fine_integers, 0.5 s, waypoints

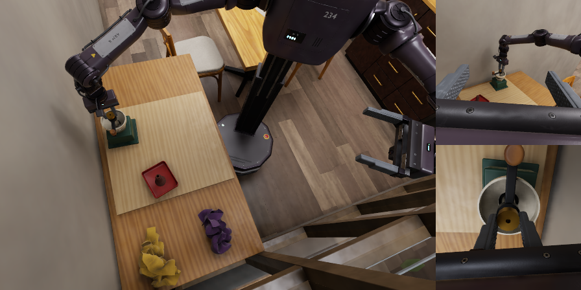R 438 -659 1013, 0 0 -100, 63 -78 0, 30. L 529 119 1463, -12 -99 -7, -99 12 7, 110. Base. Camera 818 -190 1852, -41 0 -91, -24 97 11
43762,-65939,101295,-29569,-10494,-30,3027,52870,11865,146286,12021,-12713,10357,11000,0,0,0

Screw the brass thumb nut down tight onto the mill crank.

43788,-65865,101266,-30744,6274,-38,127,52889,11907,146271,12011,-12709,10368,11000,2,2,-1
